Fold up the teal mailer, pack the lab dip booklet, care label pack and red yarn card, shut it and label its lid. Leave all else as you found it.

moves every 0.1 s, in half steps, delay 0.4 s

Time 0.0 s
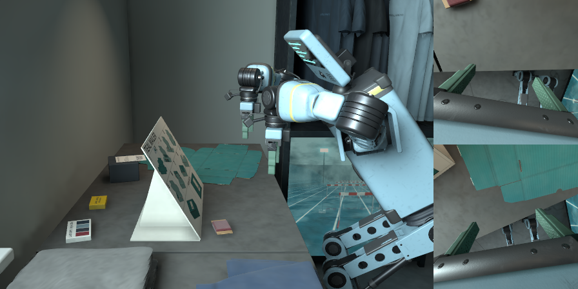C515 R529594627500600500523500597110e569549692 L543600547500600499524501597110e583546481

hold
R500496500 L500498500
R500488500e500500500 L500490500e502488501
R500478500e500494498 L500478500e504474501
R502470500e500484498 L500468500e506462501
R502462500e501476496 L502462500e507454502
R500454500500500502500e503470495 L502454500e507450502
R500446500e504464493 L500446500500500502500e509446504
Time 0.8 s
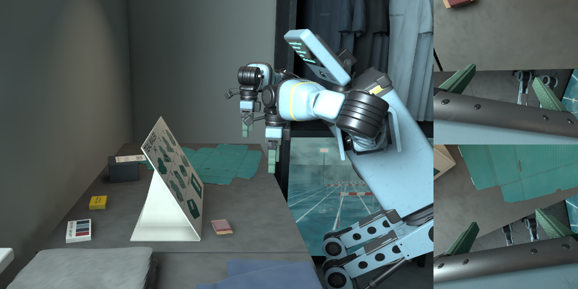C515 R529591627500600500523500597110e569548691 L543598547500600499524501597110e584544481

R500452500e504464493 L498452500e507450504
R500460500e505468495 L500460500e505456503
R500464500e503468495 L500464500e503458503
R500460500e505464495 L500462500e505456503
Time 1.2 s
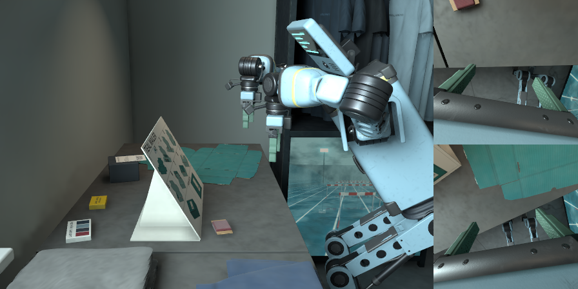C515 R529581627499600500523500597110e570542690 L543587547499600499524501597110e585533482

R500462500e505466495 L500462500e503458503
R500462500e503466495 L500462500e503458503
R498460500e505464495 L500460500e505454503
R500460500e505462495 L500460500e505454503
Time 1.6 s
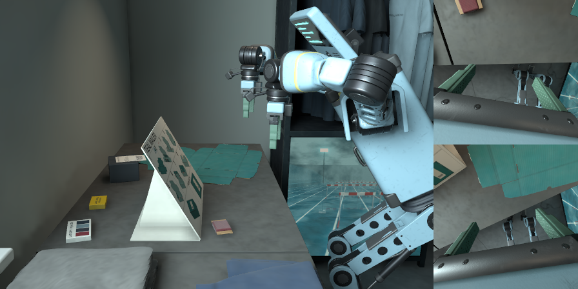C515 R529572626499600500523500597110e570534689 L543579547499600499524501597110e586523482

R500460500e505462497 L500460500e505454503
R500458500e505462495 L500458500e505454503
R500458500e507462494 L500458500e505454503
R502460500e507462496 L500460500e507454502
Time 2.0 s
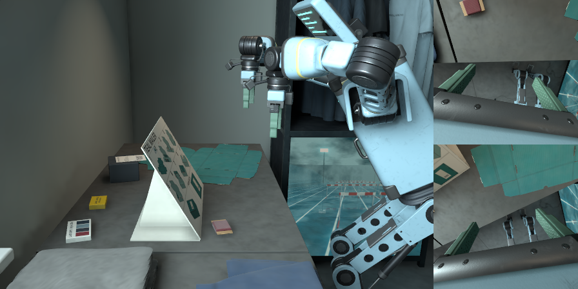C515 R529563626499600500523500597110e571526688 L543570547499600499524501597110e587514483

R500462500500500502500e507462496 L500462500e507454502
R500462500e507462494 L500464500500500502500e507454502
R500462500e509462494 L500462500e507452502
R500460500e511458493 L502460500e507450502
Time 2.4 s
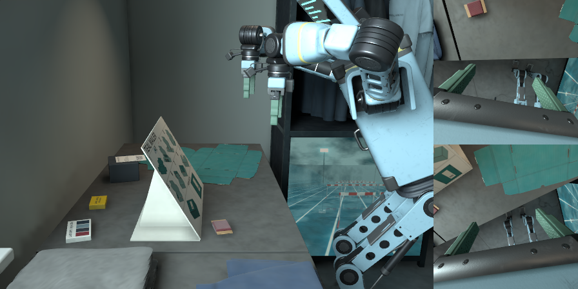C515 R529554627499600500523500597110e573518687 L543561547499600499524501597110e588504484

R502458500e512456491 L500458500e507446504
R502460500e512458491 L500460500e508444506
R500462500e514458488 L500460500e508444506
R498460500e517456486 L500460500e508442508
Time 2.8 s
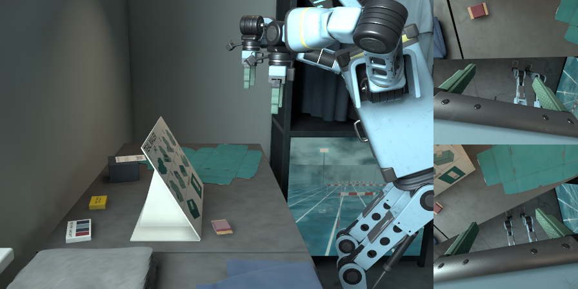C515 R529544627498600500523500597110e575509686 L543551546498600499524501597110e590493484

R498466500e519458485 L500464500e507440511
R500478500500500498500e521464483 L500474500500500498500e505442513
R500490500e513478487 L498486500e501460512
R498500500500500498500 L498498500500500498500e498484507
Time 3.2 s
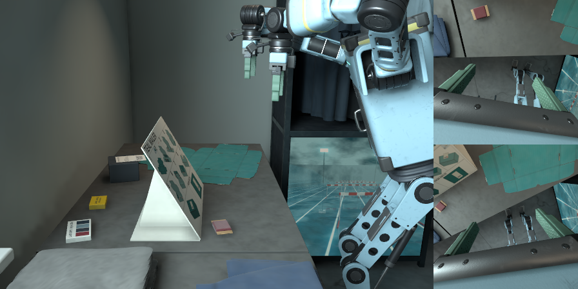C515 R529536627499600500523500597110e578500684 L543543547498600499524501597110e591481486

R496508501 L498504500500500498500
R498498500500500500500
L502496500
hold
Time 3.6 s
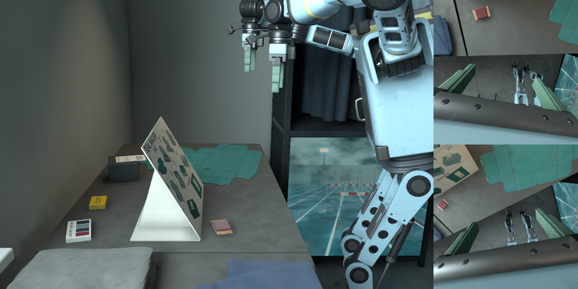C515 R529534627500600500523500597110e581495681 L543541547500600499524501597110e592472488

hold
B501499501
B504495504
B508491509
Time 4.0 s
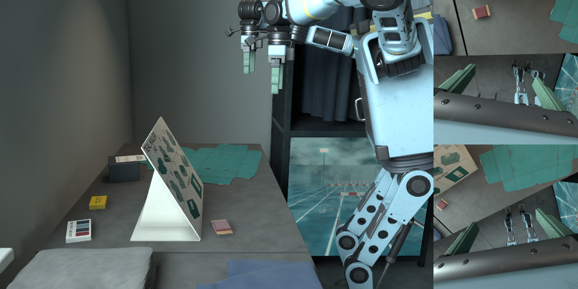C515 R529534627500600500523500597110e581495681 L543541547500600499524501597110e591472488

R499498502 B512486513
B515482517
B518477521
B521474524
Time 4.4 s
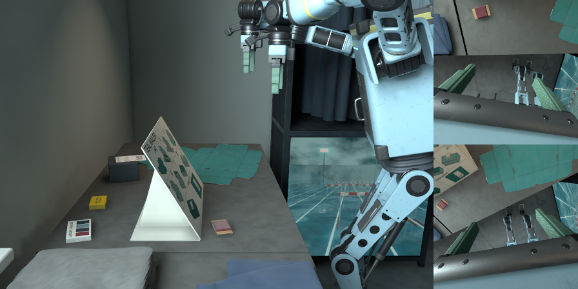C515 R527534627500600500521500598110e579495682 L543540547500600499523501597110e592472490

B524471527
B527469529
B529467531
B531465533
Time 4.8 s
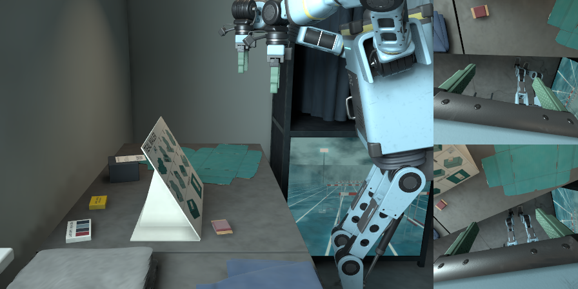C515 R521534630500600500516500599110e569495688 L541540552500600499517501598110e594472497

B531464534
B531463535
B531464535
B531464534
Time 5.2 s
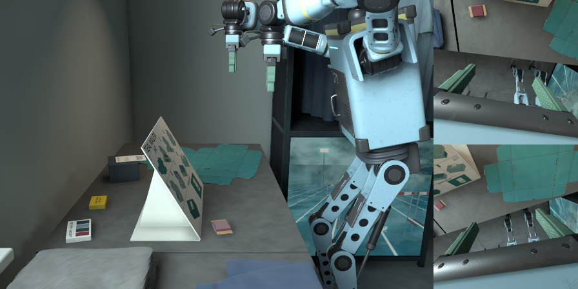C515 R510534635500600500507500600110e553495697 L538540558500600499508501600110e596472509

L498500499 B530466532
B528468531
B526470529
B523472526
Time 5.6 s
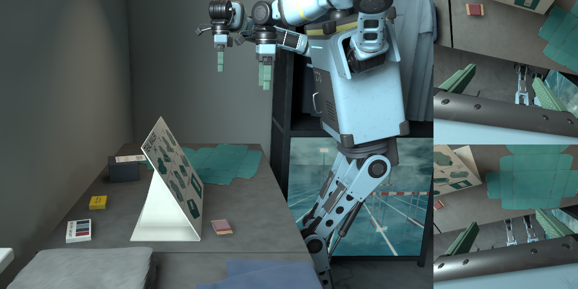C515 R497534639500600500495500600110e534495704 L534540566500600499496501600110e597472522

B520476522
B517480519
B514484516
B510488512
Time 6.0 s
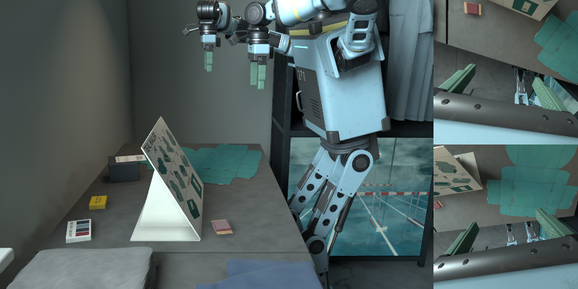C515 R488534640500600500487500599110e518495709 L530540571500600499489501599110e596472533

B506492507
hold
hold
hold
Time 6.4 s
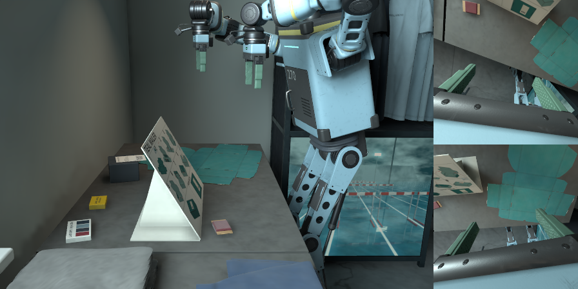C515 R482534641500600500483500598110e509495711 L527540573500600499484501599110e595472539

hold
hold
hold
hold
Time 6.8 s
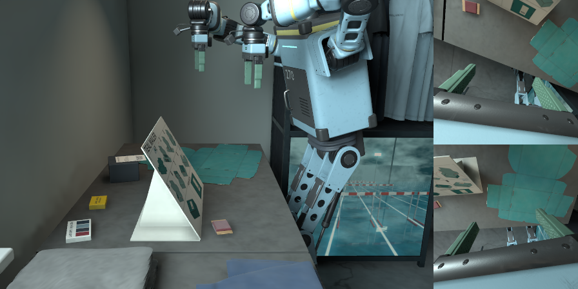C515 R482534641500600500482500598110e508495711 L528540573500600499483501599110e595472540

hold
hold
L500502502502498501500
L499504504507494502500
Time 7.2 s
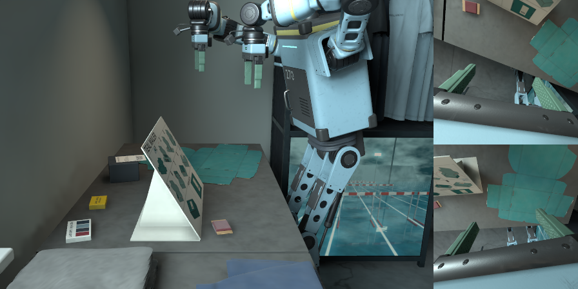C515 R482534641500600500482500598110e508495711 L527540573500600499483501599110e595472540

L496508509513488503500e511506493
L494510516522480507500e516514490
L491512523531472509500e523524484
L488512528539466509500e528532479
L483508531546460510500e530536478
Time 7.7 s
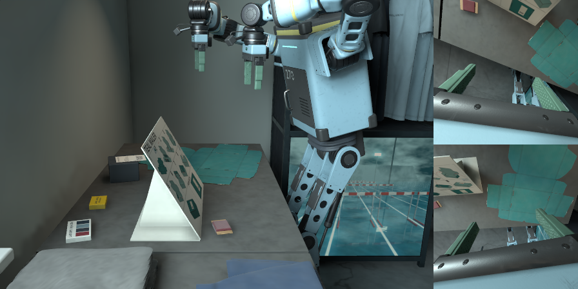C515 R482534641500600500482500598110e508495712 L527541575499600504479496598110e596473539

L477504534552452510500e534544477
L472500536560446508500e535554475
L463492534565442507500e533562476
L455484525571440503500e532566478
